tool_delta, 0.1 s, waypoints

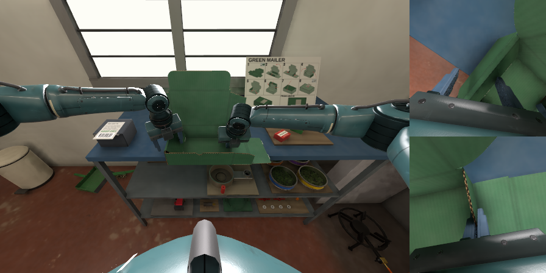R 103 409 431, -1 92 39, 100 -1 4, 2. L -136 373 400, 0 98 19, 90 -8 42, 78. Base. Head 0 40. Camera 1247, 0 64 77, 100 0 0

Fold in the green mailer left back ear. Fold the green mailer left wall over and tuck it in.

R494501509499498499498 L517510508493520529467 B500500500
